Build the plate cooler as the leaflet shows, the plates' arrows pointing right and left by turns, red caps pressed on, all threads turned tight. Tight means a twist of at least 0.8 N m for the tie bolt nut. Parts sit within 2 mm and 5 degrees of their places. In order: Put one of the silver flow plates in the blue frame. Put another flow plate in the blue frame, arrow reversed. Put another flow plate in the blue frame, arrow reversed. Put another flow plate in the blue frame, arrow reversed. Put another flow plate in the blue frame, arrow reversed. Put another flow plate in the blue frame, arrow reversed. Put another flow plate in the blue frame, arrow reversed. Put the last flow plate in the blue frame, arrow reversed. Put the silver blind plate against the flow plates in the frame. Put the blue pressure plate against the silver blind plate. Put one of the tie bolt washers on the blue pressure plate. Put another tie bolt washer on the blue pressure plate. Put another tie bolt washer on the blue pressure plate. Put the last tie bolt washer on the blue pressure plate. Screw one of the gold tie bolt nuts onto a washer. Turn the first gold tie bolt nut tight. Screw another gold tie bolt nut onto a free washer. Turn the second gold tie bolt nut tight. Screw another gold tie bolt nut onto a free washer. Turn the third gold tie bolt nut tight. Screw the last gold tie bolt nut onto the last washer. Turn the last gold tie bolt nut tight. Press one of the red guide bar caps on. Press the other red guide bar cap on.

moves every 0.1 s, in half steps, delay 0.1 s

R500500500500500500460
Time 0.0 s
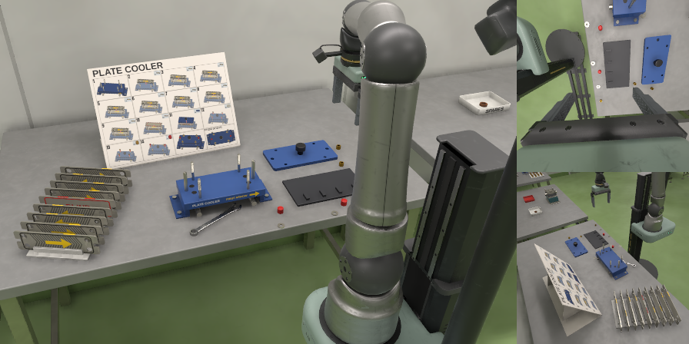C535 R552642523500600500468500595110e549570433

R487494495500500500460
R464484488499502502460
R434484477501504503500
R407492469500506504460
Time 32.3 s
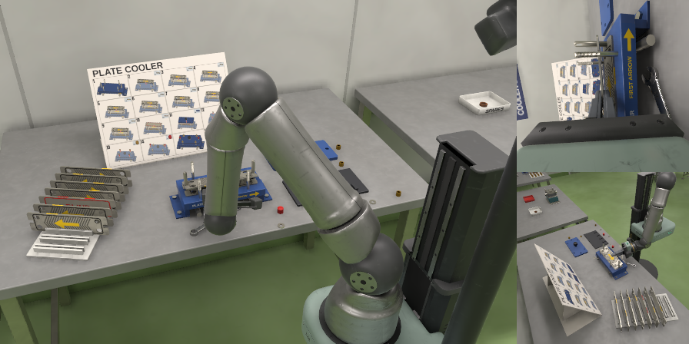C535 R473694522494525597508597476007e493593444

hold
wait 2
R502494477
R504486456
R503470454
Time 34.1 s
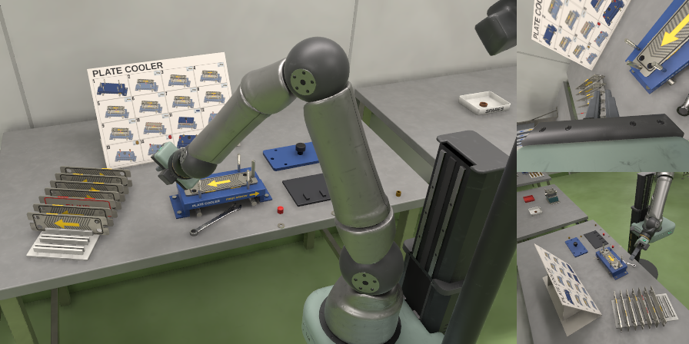C535 R436673502449559563570571490008e519575430

R413508471505428464500
R415510471510426463500
R415510471512426464500
R415512471514426465500
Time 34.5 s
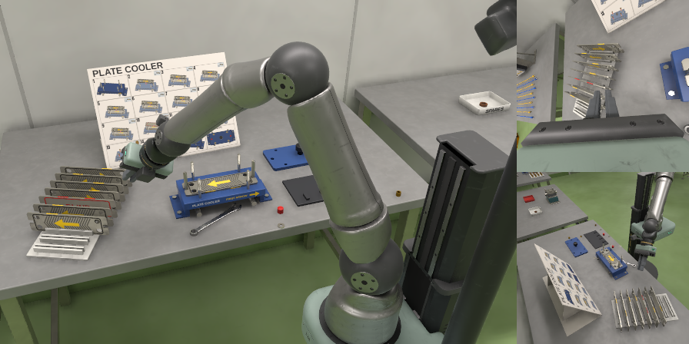C535 R417675496441573535580547536008e511579435

R418516473514426465500
R418518473514426463500e426556525
R418520473516428463500
R420526474515430465500
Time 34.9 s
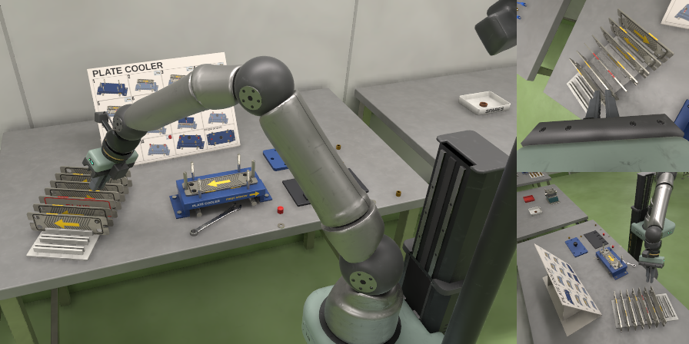C535 R398678490451586512556520580008e497589442

R429530479515434467500
R446534484510450474500
R464532488506468483500
R482518495503486493500
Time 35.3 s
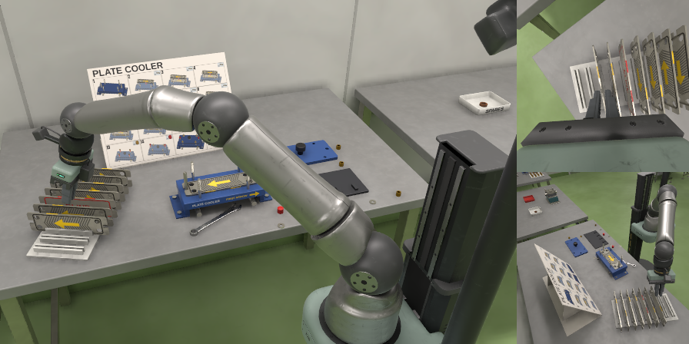C535 R383685485471596503514502599008e480608447

R494506498501496498500
hold
hold
hold
R500518500500500500508
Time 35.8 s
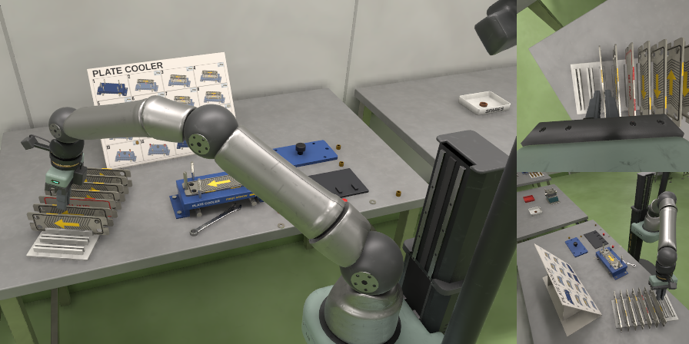C535 R381688485475597502507500600008e476613447

R500538500
R500548500
R500544500
R500534500
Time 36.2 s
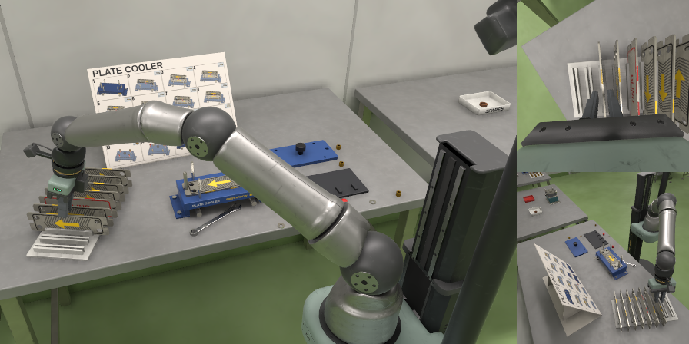C535 R381694485475597502507500600016e475614448

R500522500499498502500
R502512501
R500504500500500500500
hold
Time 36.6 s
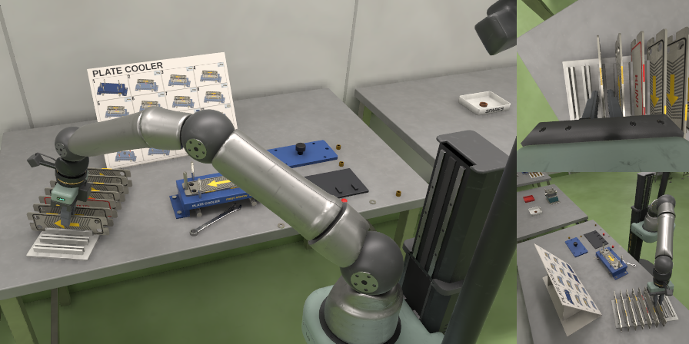C535 R381700485474597501506500600016e475616449

hold
R501500503500500500484
hold
R500500500
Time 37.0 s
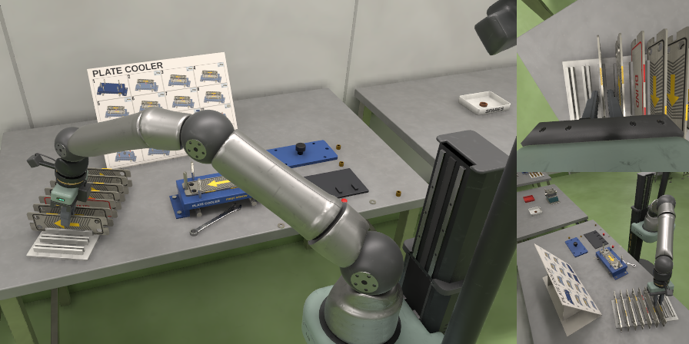C535 R381700485474597502507500600015e475616449

hold
hold
hold
R500476500
R500450500
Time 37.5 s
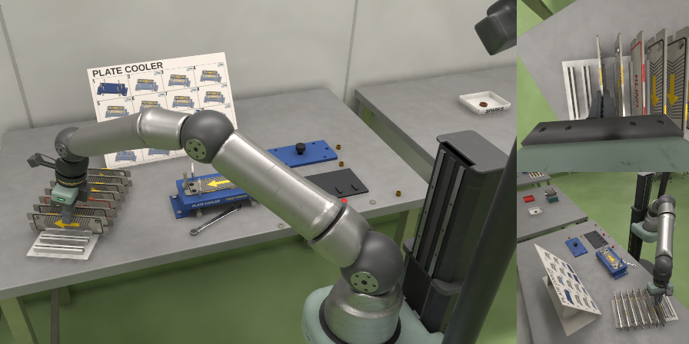C535 R381700485474597501507500600002e475616449

R500420500500502500500
R501400503499504502500
R504386506496514509500
R509384514493528519500
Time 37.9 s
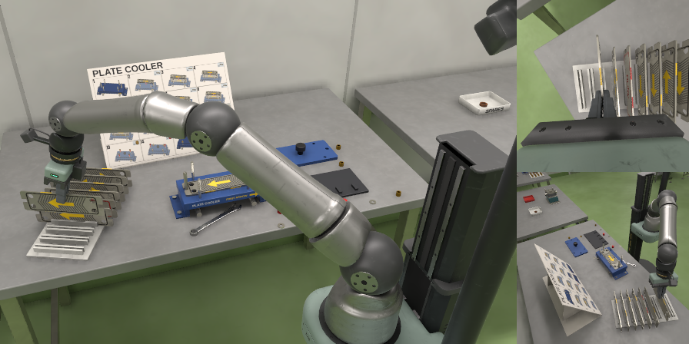C535 R381681485473596502510501600002e477611447

R515398523489544530500
R523420530483558538500
R531448537482566542500
R538470540482568542500
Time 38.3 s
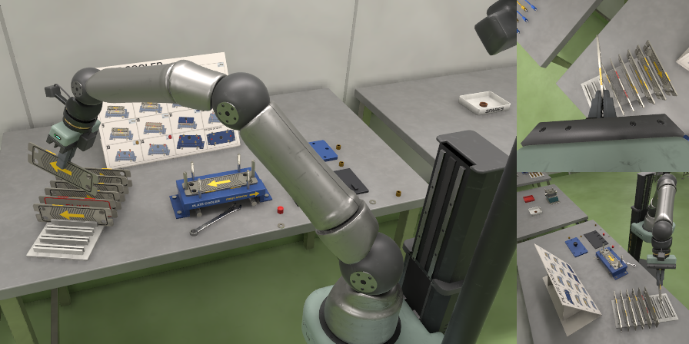C535 R385660491451587507543517588002e490596445

R544488542482570540500
R551496545482570540500
R559504548482568540500
R567508549485568539500
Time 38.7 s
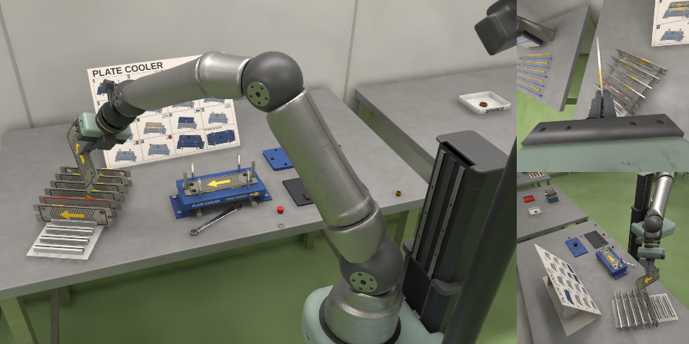C535 R395658500434570527572547552002e503584439

R574512548489566541500
R579516545491566539500
R589520547493564540500
R595524543498564540500
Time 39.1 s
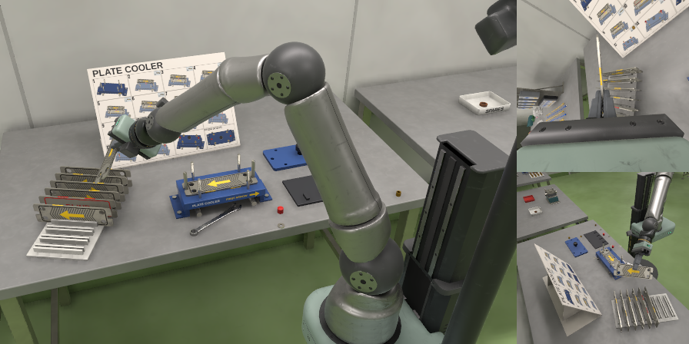C535 R413661511436554555569572509002e511579436

R604524542502562539500
R607524535506560539500
R613526530511556538500
R617528525515554538500
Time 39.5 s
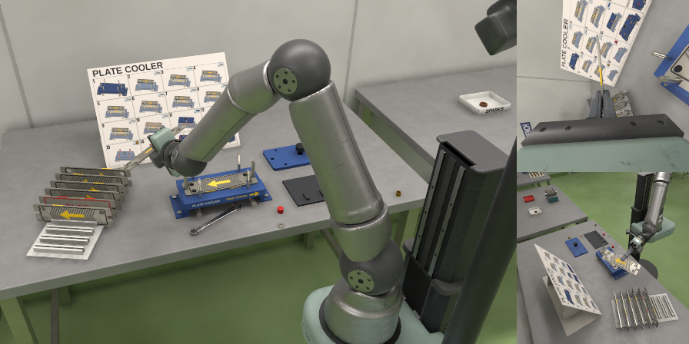C535 R436666519455535582541590484002e514578438

R619528518521552536500
R620530512526548533500
R609534506527538530500
R590540500526530523500
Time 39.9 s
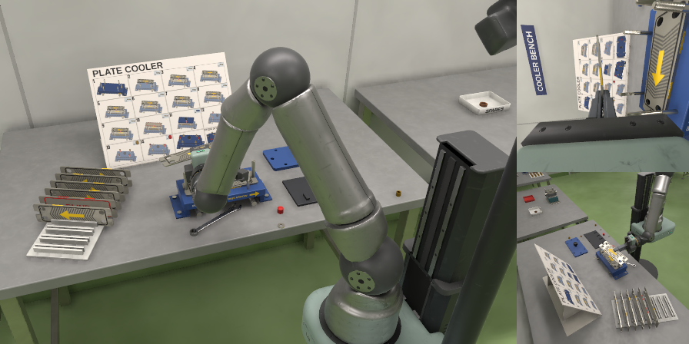C535 R463673522483512598509599490002e506583442

R554540499518518513500
R519540501509508505500
R502526501
hold
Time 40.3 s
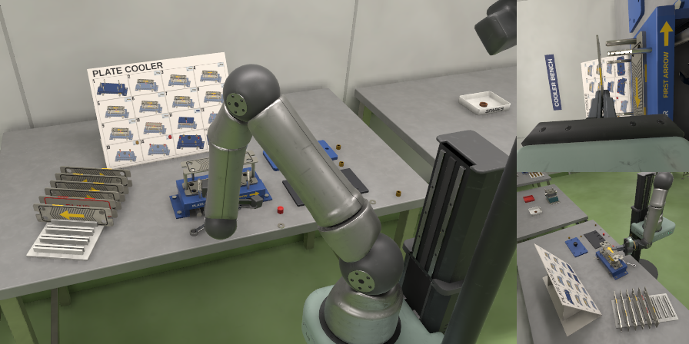C535 R474681522494500600500600500002e494593448

hold
hold
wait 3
R500502500
R502506501500498500500
